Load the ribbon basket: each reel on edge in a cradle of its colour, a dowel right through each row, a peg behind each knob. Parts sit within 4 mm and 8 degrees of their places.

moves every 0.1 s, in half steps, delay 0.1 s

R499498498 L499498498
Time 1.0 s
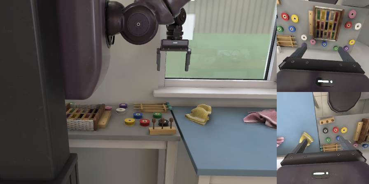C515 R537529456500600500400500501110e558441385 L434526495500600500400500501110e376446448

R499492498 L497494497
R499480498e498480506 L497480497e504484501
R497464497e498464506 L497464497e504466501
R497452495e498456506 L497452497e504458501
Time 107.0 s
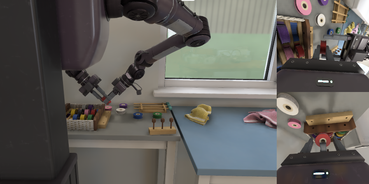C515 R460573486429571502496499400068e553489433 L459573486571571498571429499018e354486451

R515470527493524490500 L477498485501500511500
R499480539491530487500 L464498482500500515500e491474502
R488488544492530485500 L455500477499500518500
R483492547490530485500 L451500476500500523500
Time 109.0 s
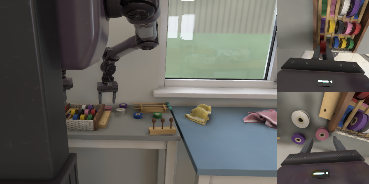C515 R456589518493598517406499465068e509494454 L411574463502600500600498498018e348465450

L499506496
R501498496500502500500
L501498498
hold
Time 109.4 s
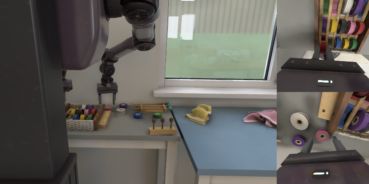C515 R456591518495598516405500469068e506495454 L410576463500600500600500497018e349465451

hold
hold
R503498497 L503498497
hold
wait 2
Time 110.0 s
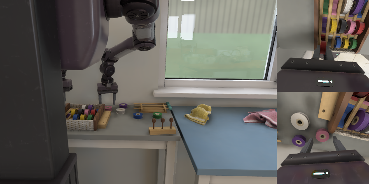C515 R456591518495598516405500469068e506495454 L410575462500600500600500497018e349465451

R501508498 L501524498
R501518498 L501548498
R501526496 L502554501
R502526499 L502548499
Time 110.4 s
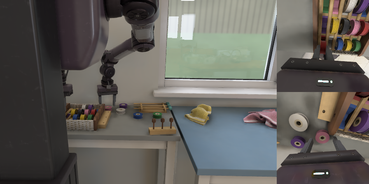C515 R456594518495599516405500469068e505496454 L410582462500600500600500497018e351469451

R501520496 L501534498e502536499
R501512496 L501518498e497532495
L501508498e499516498
R501500496 Le500506500
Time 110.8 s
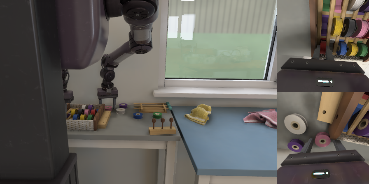C515 R456598518495599516405500469068e502498453 L410589463500600500600500497018e351476451

hold
hold
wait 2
R503498497500500500460 L501498496500498500510
R503498497500500500460 L501498496500498500506
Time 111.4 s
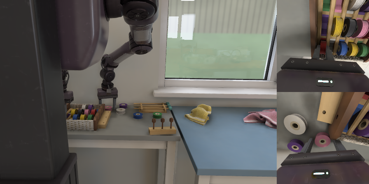C515 R456598518495598516405500469068e502499453 L410589463500600500600500497018e351476451

R501498496500500500460
hold
R501498496500500500460
R501498496500500500490
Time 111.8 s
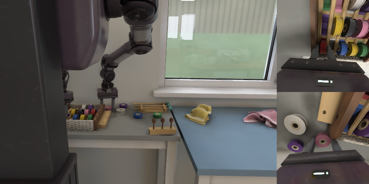C515 R456598518495599516405500469051e502499453 L410589462500600500600500498028e351476451

R501486498501498502490 L500486500
R499468498503494505490 L500462500500502500500
R498458499505490512500e543478504 L510450509500502494500
R497460497507484521500 L525452528500500484500
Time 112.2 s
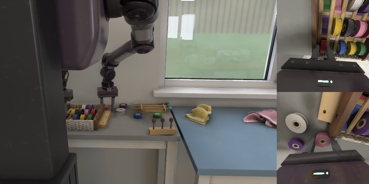C515 R456595518493598517406499467050e506497454 L410586463500600500600500498024e350474451

R497464497509478526500 L538460544500500477500
R494464498509478526500 L543470554499500475500
R492464498509478526500 L545478556499500473500
R492464498509478526500 L545484556500500471500e503504503
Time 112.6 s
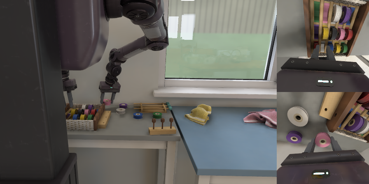C515 R455587518474594521413486453050e520494452 L417577471516599499599484498024e346472449

R495464495509478526500 L545484556500500471500e504508501
R496462493509478526500 L546482557502500471500e507516504
R496462491509478526500 L546482557501500473500e514518508
R495462488509478526500 L545482556499500473500e518518509
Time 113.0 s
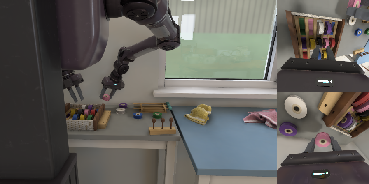C515 R453579518453585521426475437050e531494448 L428574485537593499593463498024e346473449

R496468484509478526500 L545482556500500471500e520520510
R499476475509478526500 L543484556500500471500
R502486471509478526500 L545482556501500473500
R502498469509478526500 L543482556501498473500
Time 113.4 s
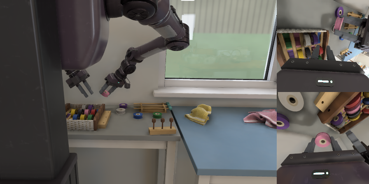C515 R453572514434573518444467424050e539494443 L438570498556583498583444498024e350477451

R501506473509482521500 L537482548501498475500
R500508485506488516500 L526486534501500482500
R496506493504492509500 L514492518501500490500
L505496505
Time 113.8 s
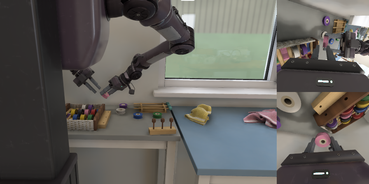C515 R453573510421560512460465415050e541497439 L446567508569572498572431498024e356482453

hold
hold
hold
hold
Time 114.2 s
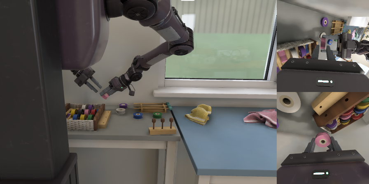C515 R452574509420559511462465414050e541498439 L447566509571571498571429498024e356483453

hold
R498500499
hold
hold
hold
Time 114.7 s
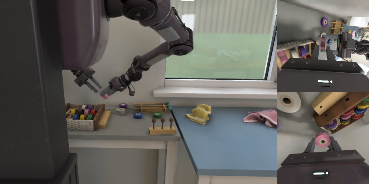C515 R452574510420559511462465414050e541498440 L447566509571571498571429498024e356483453

L513514497500500500514
L527530499
L530530498
L523520498
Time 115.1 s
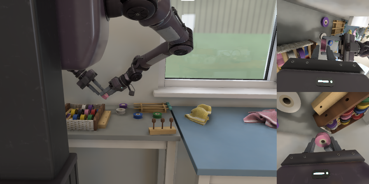C515 R452574509420559511462465414050e541498440 L451571509571571498571429498024e360485454

L511510497
hold
hold
hold
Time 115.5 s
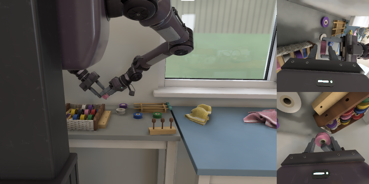C515 R452574510420559511462465414050e541498440 L453573509571571498571429498038e363487454

hold
hold
L499498498500500500463
hold
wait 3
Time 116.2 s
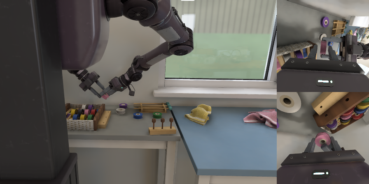C515 R452574510420559511462465414050e541498440 L453573509571571498571429498033e363487454

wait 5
R499498498500500500517
hold
hold
hold
